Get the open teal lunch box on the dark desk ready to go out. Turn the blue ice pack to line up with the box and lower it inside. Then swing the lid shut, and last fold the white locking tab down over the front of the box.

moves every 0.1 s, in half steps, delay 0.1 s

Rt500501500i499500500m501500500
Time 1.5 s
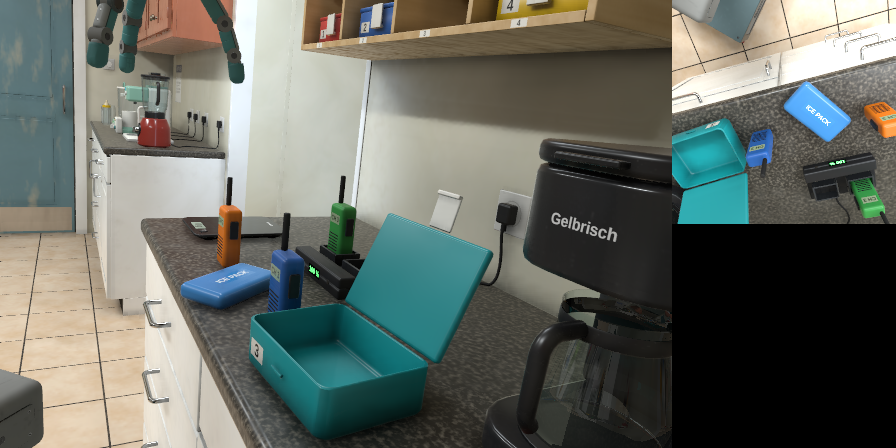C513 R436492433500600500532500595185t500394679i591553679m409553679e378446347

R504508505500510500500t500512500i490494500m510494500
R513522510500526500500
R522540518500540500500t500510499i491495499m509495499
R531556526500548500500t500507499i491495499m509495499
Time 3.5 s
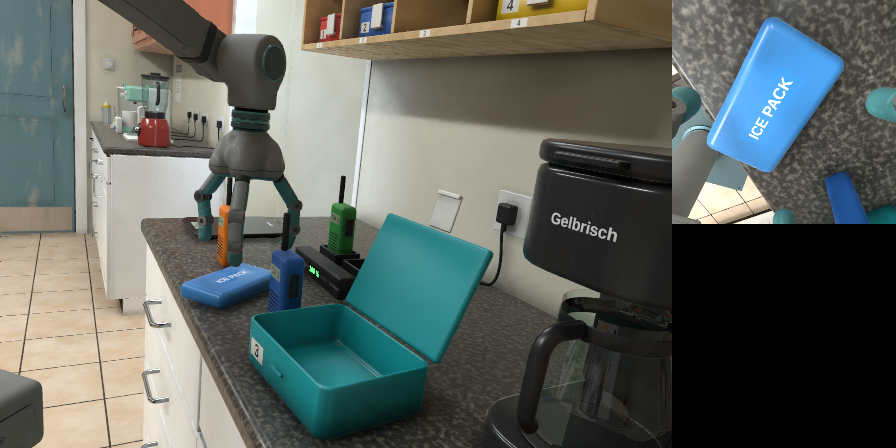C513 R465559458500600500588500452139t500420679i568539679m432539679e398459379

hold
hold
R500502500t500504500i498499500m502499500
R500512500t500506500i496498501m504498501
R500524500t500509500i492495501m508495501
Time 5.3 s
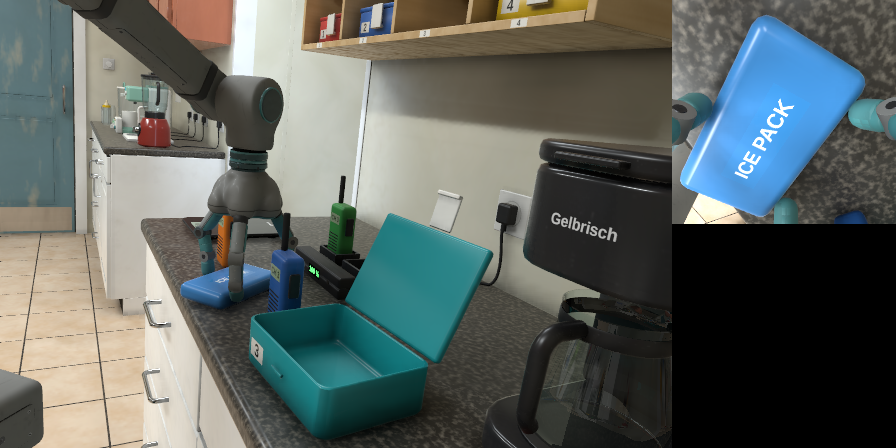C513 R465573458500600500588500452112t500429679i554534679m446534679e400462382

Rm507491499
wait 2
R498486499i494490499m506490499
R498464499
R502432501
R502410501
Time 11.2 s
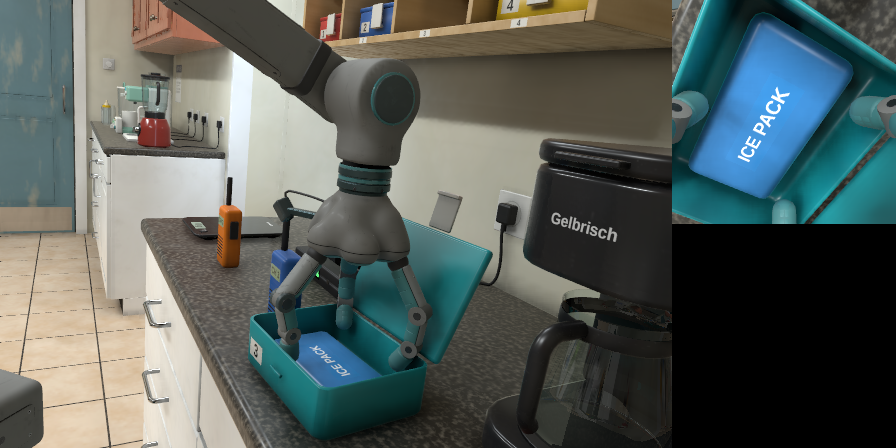C513 R507566395500600500585500552120t500425678i557535679m443534678e412459362

R505434503502500497500t500500501i503502500m497502501
R512414507504500493500t500506501i504501500m497501501
R522402511507500488500i503500500
R530400516509502485500
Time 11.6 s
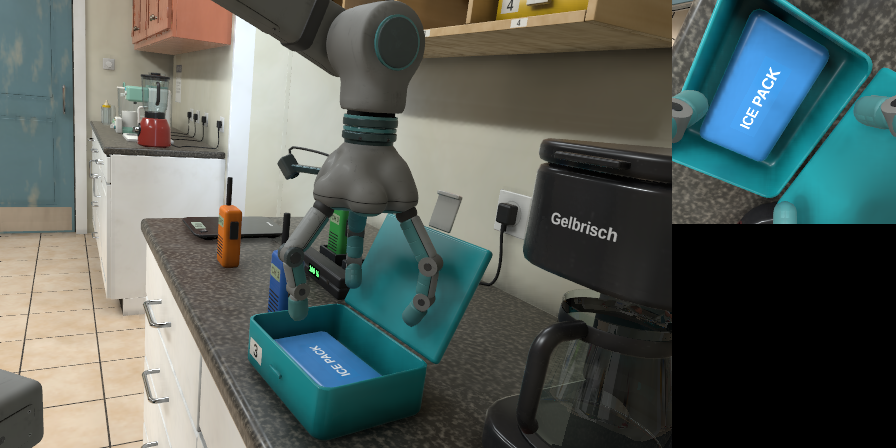C513 R509551396504600503585495552122t500427679i559536679m440536679e408456360

R537400520511502481500m500499500
R543408526511500481500
R560440536509500485500
R574476544506500490500
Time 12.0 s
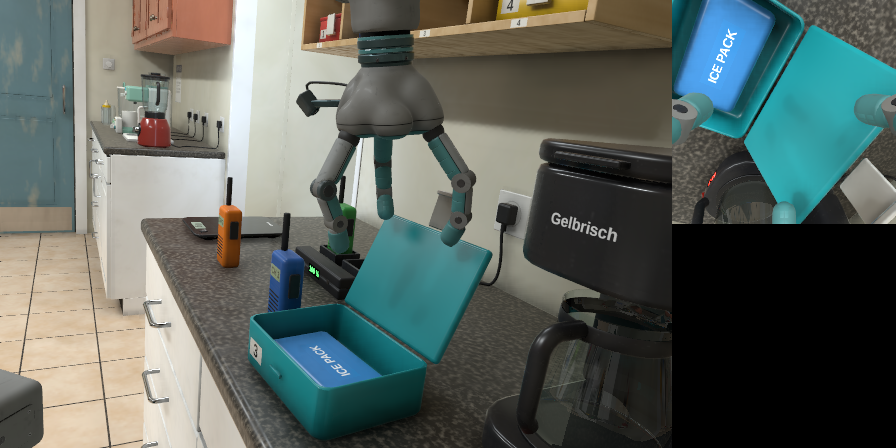C513 R518530402518598511584480550120t500430679i560535679m440535679e405454358

R563514535504500493500t500501500
R539538524503500495500
R517544510
R503538502
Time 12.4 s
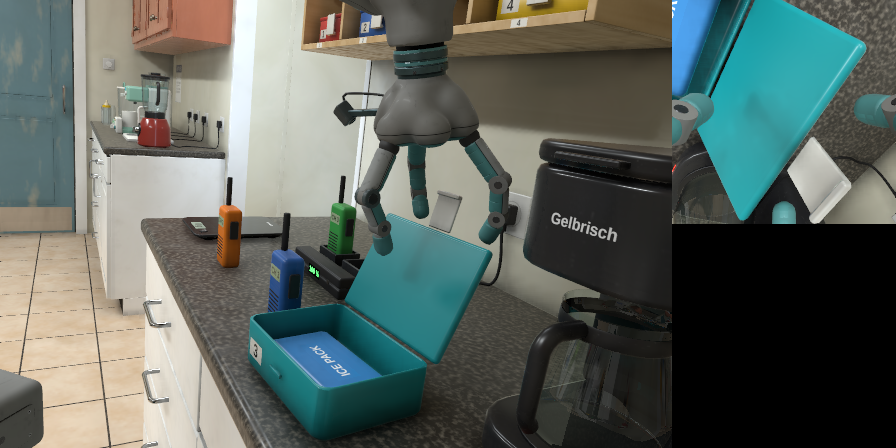C513 R530534409521597513583475550120t500430679i560535679m440535679e414459363

R498520499
R498506499501500498500
R498498499
hold
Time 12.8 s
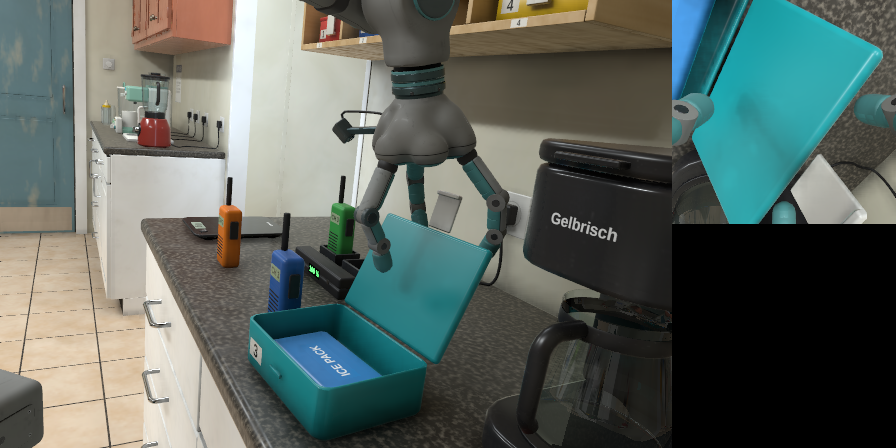C513 R530538409522597514583474550120t500430679i560535679m440535679e414459363

R498500499
R489500491
R475500483
R468496479499500502500
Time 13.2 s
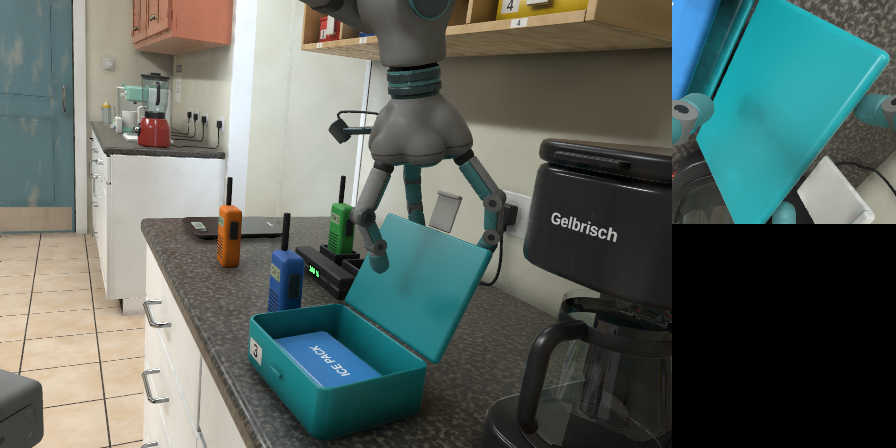C513 R527538407523596514583474550120t500430679i560535679m440535679e411457362

R463492476498500503500
R455488471496500507500
R447482468494500510500
R443482466493500512500
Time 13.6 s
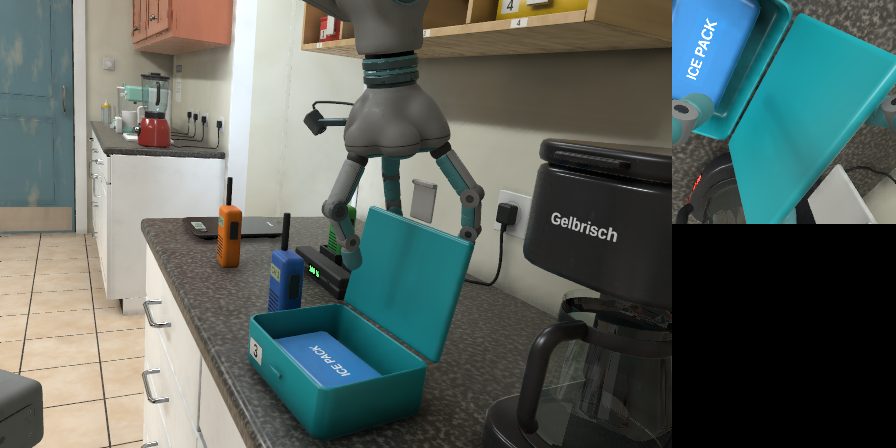C513 R519536402519597512583477550120t500430679i560535679m440535679e406455359

R440490464492500514500
R438500463492500514500
R438508463492500514500
R440518464491500515500
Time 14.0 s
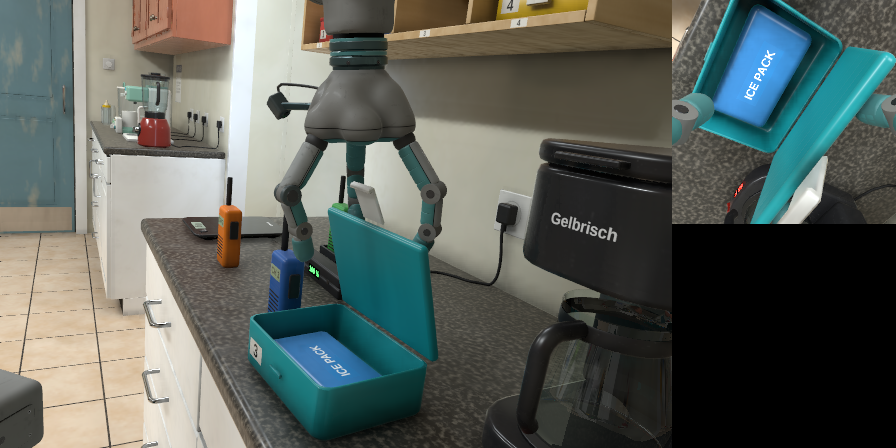C513 R504535392509599506585489551120t500430679i560535679m440535679e397451353

R443526466491500515500
R447538468493500512500
R452544471496500507500
R457554474
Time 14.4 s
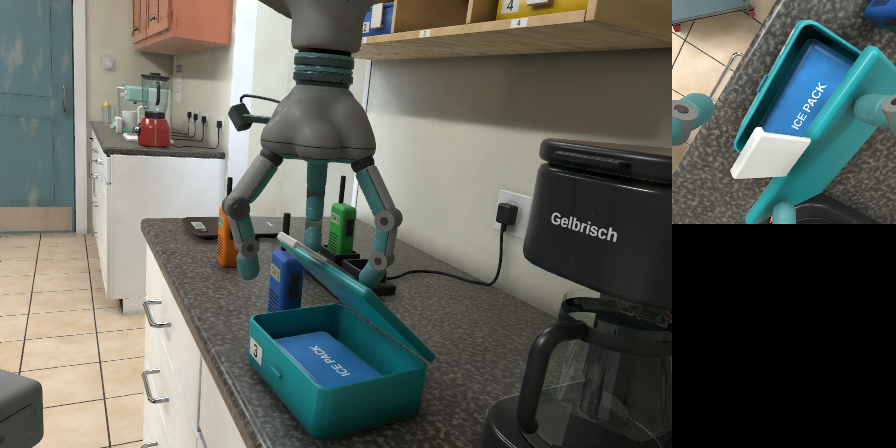C513 R491543385501600501586499552120t500430679i560535679m440535679e392450351

R464556478499500502500
R474556485
R486548492
R512534507
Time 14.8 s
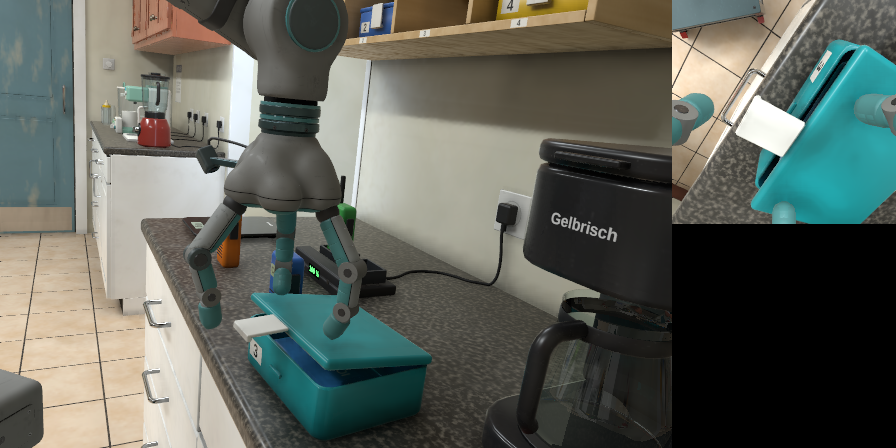C513 R486555381500600500586500552120t500430679i560535679m440535679e389450349

R536520522
R546510528
R546506528
R538504523
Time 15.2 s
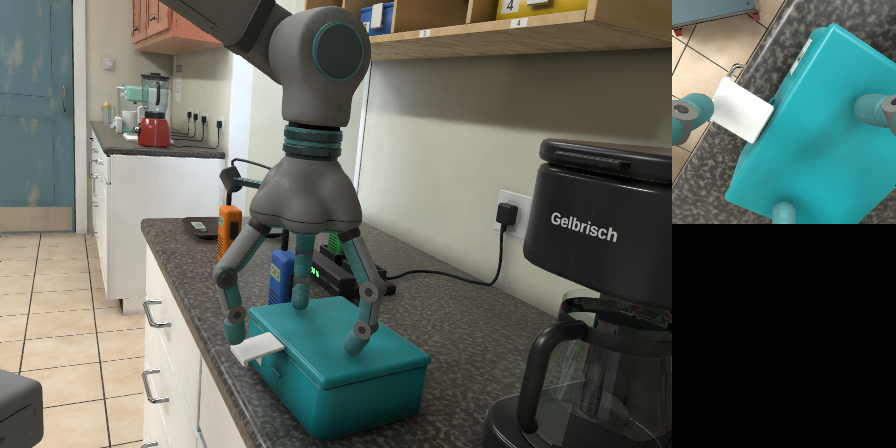C513 R493558386500600500586500552120t500430679i560535679m440535679e396452353

R526506515
R512504507
hold
R500502500i501500500m500501500
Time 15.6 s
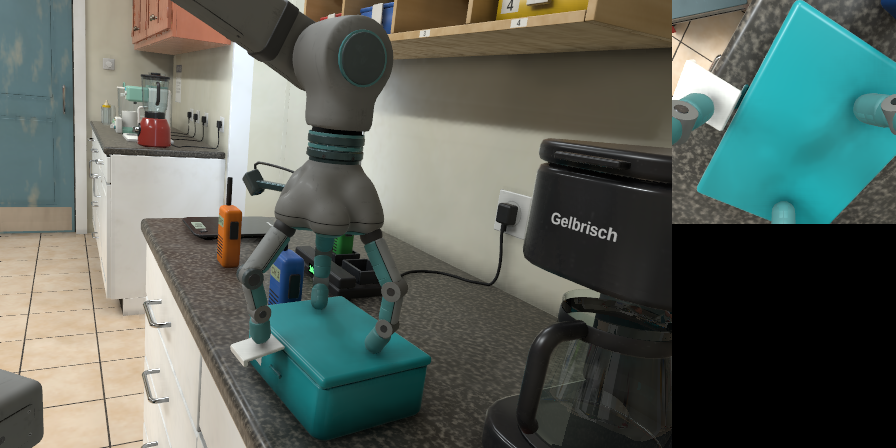C513 R498559389500600500586500552119t500430679i560535679m440534679e402454356

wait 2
R497506498503500495500
R495510497508500486500
R493512496512500479500m499501500
R491514495514500476500
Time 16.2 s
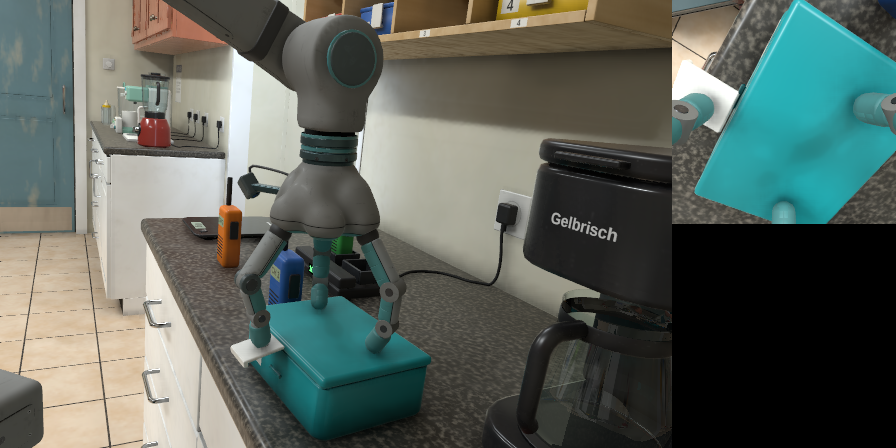C513 R498559389506600503585493552120t500430679i560534679m440534679e398453354

R491516495515500474500
R491516495515500474500m499501500
R493516496515500474500i501501501
R493516496514500476500e461492479
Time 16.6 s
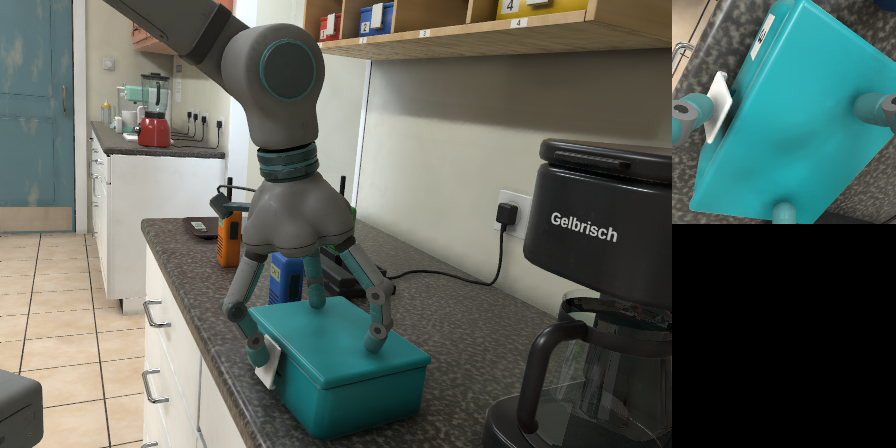C513 R497561388527595517581468549120t500430679i560535679m440535679e384450346

R495514497511500481500
R497510498508500486500
R498508499504500493500m500499500
R498506499500500496500m501498500
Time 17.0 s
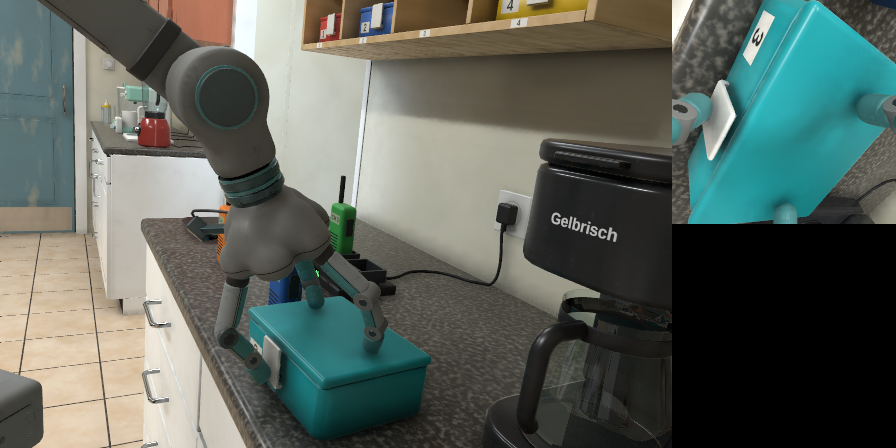C513 R497563388539589524576454546122t500429679i561536679m439537679e379449344

Rt500506500i494495500m507495500
R500504500i493494499m507494500
hold
Rm505496500
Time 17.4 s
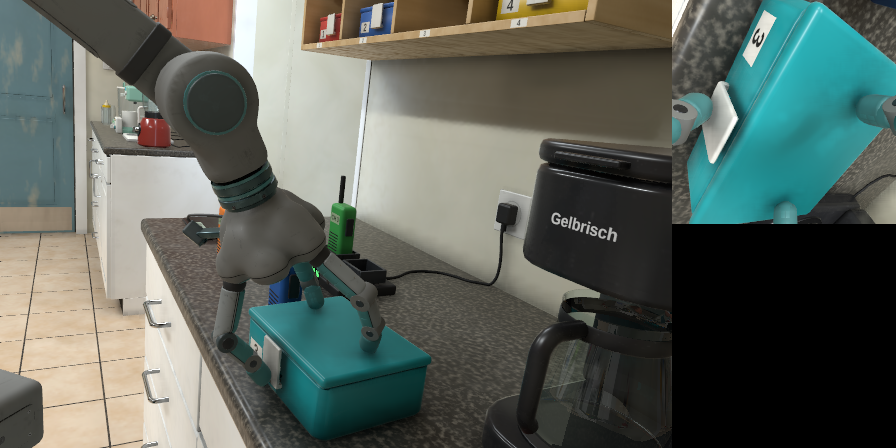C513 R497563388541588524575452545119t500430679i559536679m442535679e378449343

R498502499
R493492496t500502500i501498501m500498501
R490476494499500502500t500495500i508502501m492503501
R488460493497500505500t500489500i513507500m487507500
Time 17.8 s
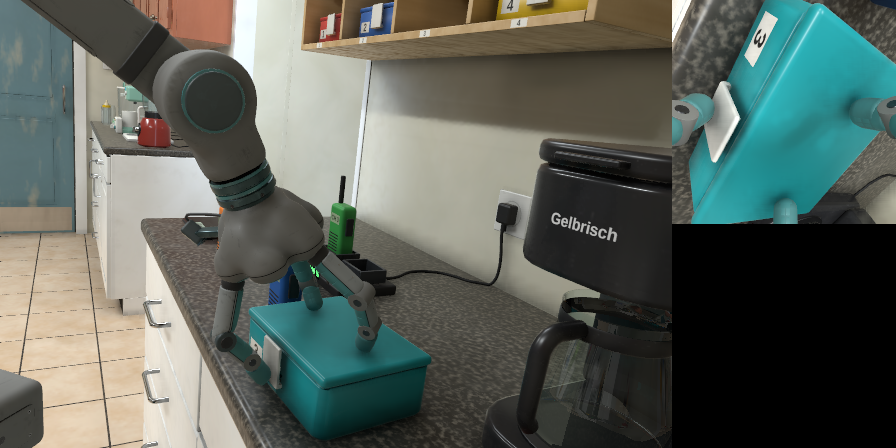C513 R496562388541588524575453545112t500432679i556533679m445533679e377449343

R488450493494500510500
R490434494490500517500m494504499
R490418494487502522500
R490416494487502522500
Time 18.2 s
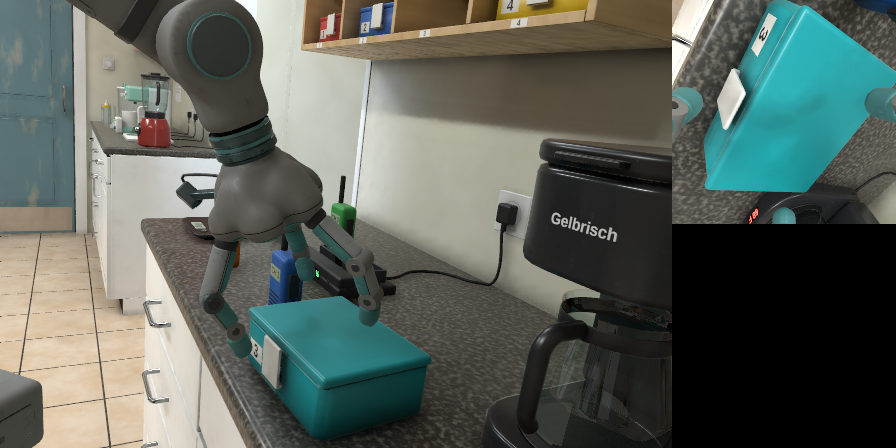C513 R493551386534592520579460547138t500421679i568539679m432539679e374449341

R490426494488502521500m499500500
R493444496490500517500
R496464500493500512500
R497482501
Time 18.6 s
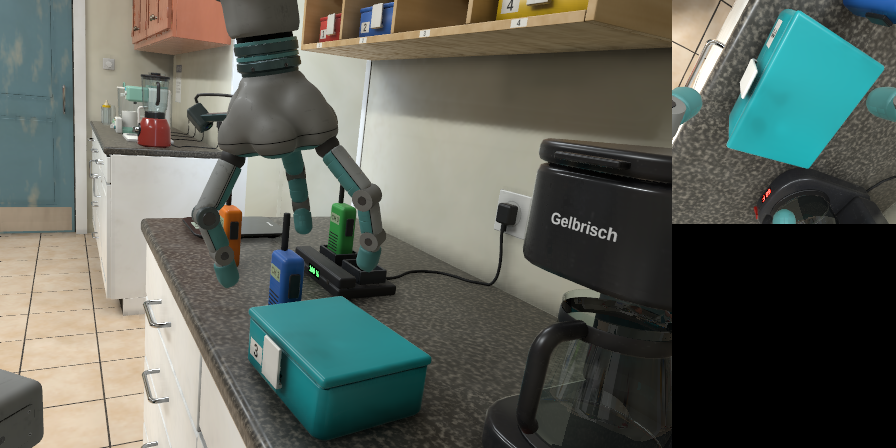C513 R491535384520597511584477549139t500421679i569540679m431540679e377448343

R500494500
hold
hold
hold
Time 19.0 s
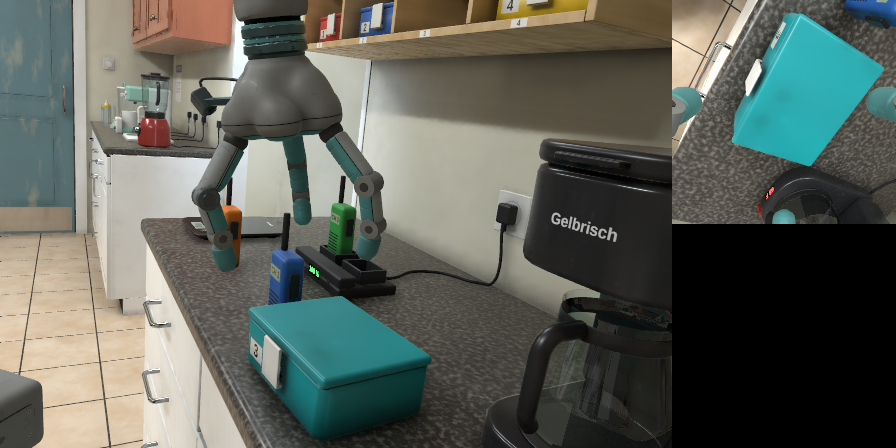C513 R490534384518598510584479549139t500421679i569540679m431540679e377448343

hold
hold
hold
hold
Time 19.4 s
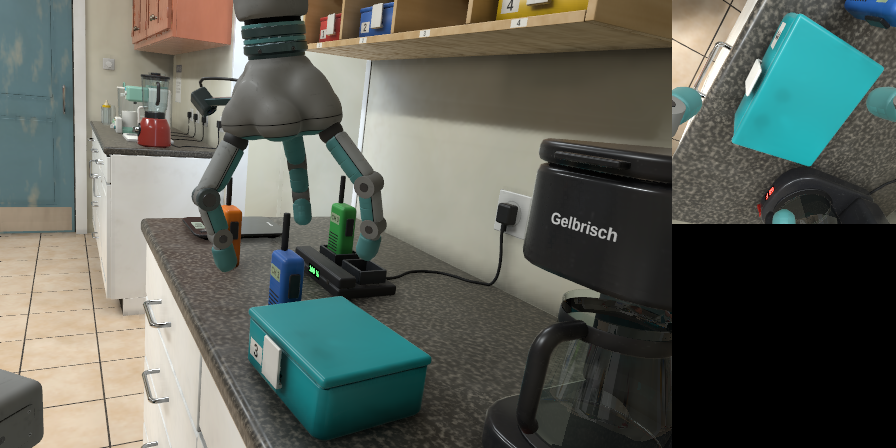C513 R490534384518598510584479549139t500421679i569540679m431540679e377448343

hold
